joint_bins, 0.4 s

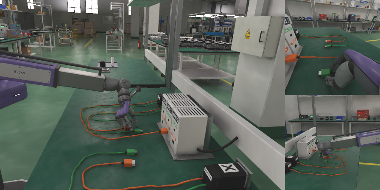R joints -28 79 199 -50 -84 149, 744 176 25, 56 -12 -82, -20 -98 0, 15, tips 15 24 122, 15 71 123, 6 37 87, -8 31 78, -18 32 70. Torso joints 611. Base. Camera 996 -693 499, -23 92 -32, 97 25 4

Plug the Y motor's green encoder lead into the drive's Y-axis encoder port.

128 125 132 128 130 130 41 128 128 128 128 128 128 128 128 128 128 128 128 128 128 128 128 128 128 128
